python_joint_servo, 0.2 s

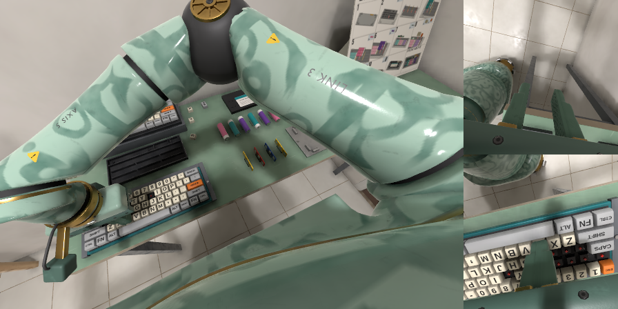R joints 112 -22 -106 87 -105 85 -99, 330 173 42, 0 0 -100, 0 100 0, 0. L joints -20 74 48 128 142 -140 -8, 339 452 121, 0 0 -100, 100 1 0, 30. Torso joints 224. Base. Head -24 60. Camera 177 -27 440, 46 -20 -87, -40 -92 0
right.servo_j([1.956, -0.382, -1.844, 1.518, -1.832, 1.486, -1.723])
right.gripper.move(0.000)
left.servo_j([-0.345, 1.289, 0.841, 2.225, 2.476, -2.451, -0.148])
left.gripper.move(0.030)
torso.move(0.224)
base.move(0.000, 0.000, 0.000)
head.move(-0.414, 1.050)

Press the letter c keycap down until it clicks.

right.servo_j([1.952, -0.384, -1.851, 1.516, -1.832, 1.484, -1.725])
left.servo_j([-0.345, 1.292, 0.844, 2.223, 2.479, -2.452, -0.147])
torso.move(0.223)
head.move(-0.413, 1.048)
